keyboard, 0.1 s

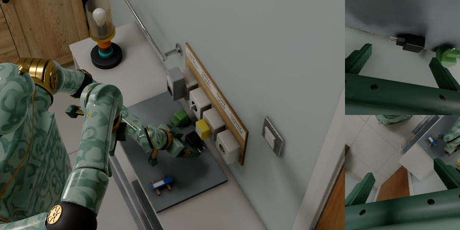R -175 1192 732, 0 100 0, 13 0 99, 110. L 14 1645 1044, 57 73 38, -56 0 83, 108. Base. Camera 2507, -2 82 58, 100 2 0

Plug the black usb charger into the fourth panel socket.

L> d2 f6 w3 i1
